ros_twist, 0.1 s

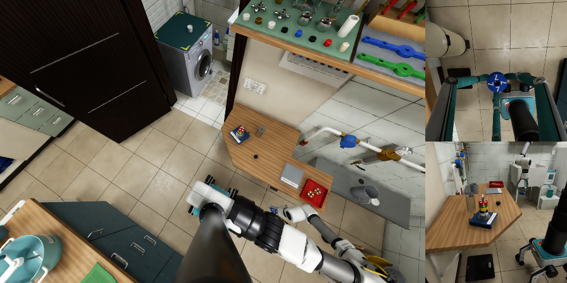R 172 -423 753, 0 0 -100, -84 54 0, 39, tips 0 -24 199, 24 14 199, -22 14 199. Base. Camera 24 15 1962, 32 18 -93, 48 -88 -1

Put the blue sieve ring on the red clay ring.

twist: {linear: {x: 0.051, y: 0.048, z: 0.188}, angular: {x: -0.01, y: 0.00, z: 0.09}}
gripper: {position: 0.024}
thumb: {thumb_x: 0.000, thumb_y: 0.000, thumb_z: 0.000}
index: {index_x: -0.008, index_y: 0.009, index_z: 0.000}
middle: {middle_x: 0.000, middle_y: 0.000, middle_z: 0.000}
cmd_vel: {linear: {x: 0.000, y: 0.000}, angular: {z: 0.00}}
